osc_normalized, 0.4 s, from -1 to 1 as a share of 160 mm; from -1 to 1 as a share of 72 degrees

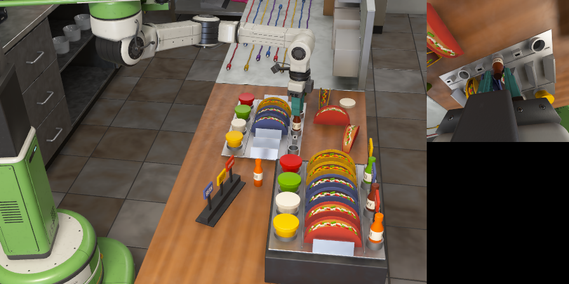R 867 133 931, 0 1 -100, -43 -90 0, 27. Base. Camera 595 -1459 1917, -1 82 -57, 100 -2 -4

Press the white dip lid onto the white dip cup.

[0.004, 0.002, 0.232, 0.000, 0.000, 0.000, 0.42, 0.000, 0.000, 0.000]
